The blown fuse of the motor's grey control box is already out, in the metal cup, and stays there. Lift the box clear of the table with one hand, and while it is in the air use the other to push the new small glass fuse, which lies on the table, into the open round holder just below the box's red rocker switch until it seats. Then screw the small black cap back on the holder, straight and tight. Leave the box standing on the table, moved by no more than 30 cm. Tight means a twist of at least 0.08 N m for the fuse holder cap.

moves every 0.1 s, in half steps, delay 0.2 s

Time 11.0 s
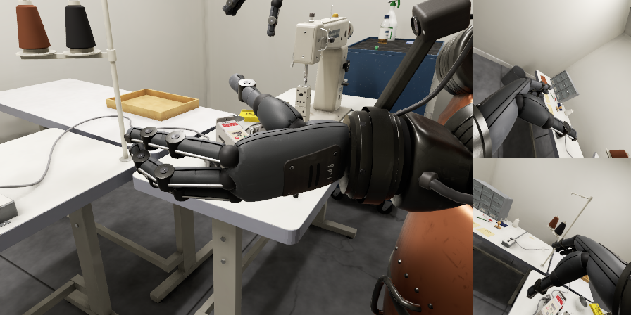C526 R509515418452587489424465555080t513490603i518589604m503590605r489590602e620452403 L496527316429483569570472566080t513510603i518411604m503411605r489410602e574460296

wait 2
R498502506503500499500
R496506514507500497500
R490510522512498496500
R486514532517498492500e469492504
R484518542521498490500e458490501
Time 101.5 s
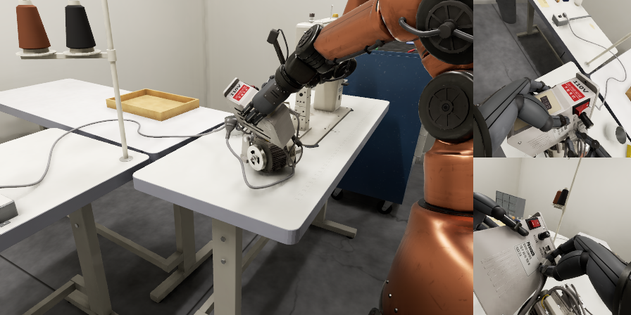C526 R524570470452575454413468538004t513527605i513552606m506537555r492535549e579486438 L516566453480546587562437547048t513490604i517429605m503429605r489428602e571509357

R507488504
R507486504498502499500
R506484506497506498500
R504482512491512496500
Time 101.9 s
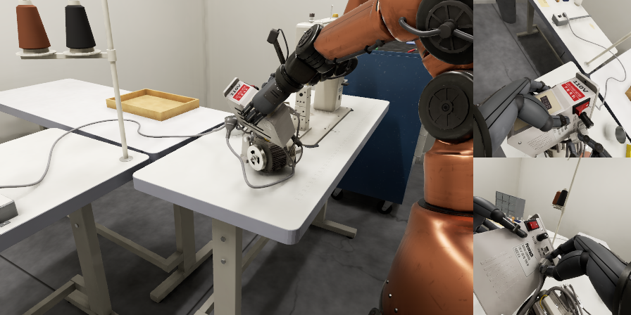C526 R525568471452575454413468538004t513527605i513551606m506537555r492535549e580486438 L516566453480545587562437547048t513490604i517429605m503429605r489428602e571509357

R500484514487516494500
R496488514487516494500 L501494498
R491490513486516496500
R490492512486516496500
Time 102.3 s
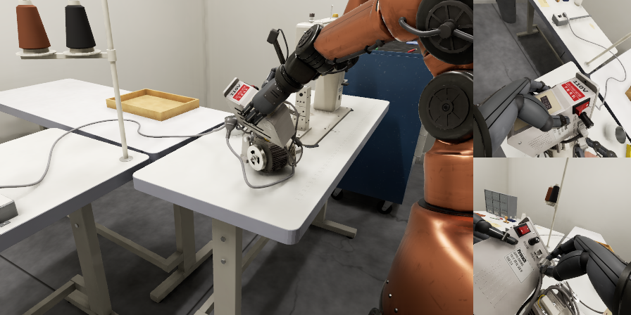C526 R525565474450573453417475550004t513527605i513551606m506537555r492535549e581484436 L516566453480545587562437547048t513490604i517429605m503429605r489428602e571510357

R489494510489514495500
R491496506494508498500
R493498503497504498500
R497498501498502499500
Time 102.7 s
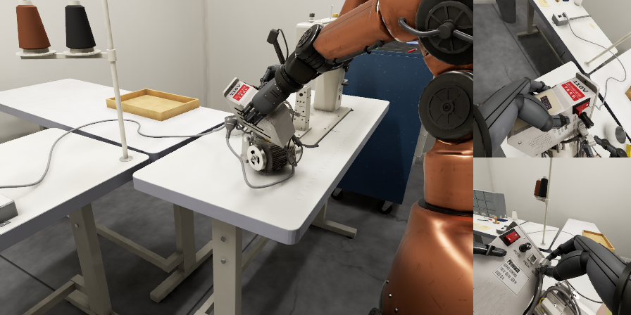C526 R522564477448571452421482559004t512527605i513551606m506537555r492535549e580483435 L516566453480545587562437547048t513490604i517429605m503429605r489428602e571510357

hold
hold
hold
hold
R501500498499502502500
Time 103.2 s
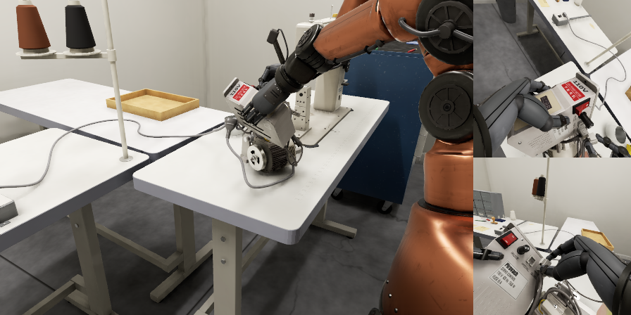C526 R522564477448570452422483560004t512527605i513551606m506537555r492535549e580483435 L516566453480545587562437547048t513490604i517429605m503429605r489428602e571510357

R499500497496502502500
R499500497495502504500
R498500496494500506500
R499500494493500507500
R498500496490500508500
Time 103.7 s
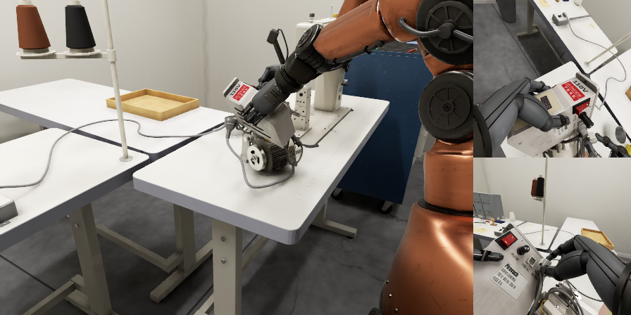C526 R521564477446568451423483562004t512527605i513551606m506537555r492535549e580484436 L516566453480545587562437547048t513490604i517429605m503429605r489428602e571510357

R499500494489498510500
R499500497490498508500
R498500496490498508500
R499500494493498507500
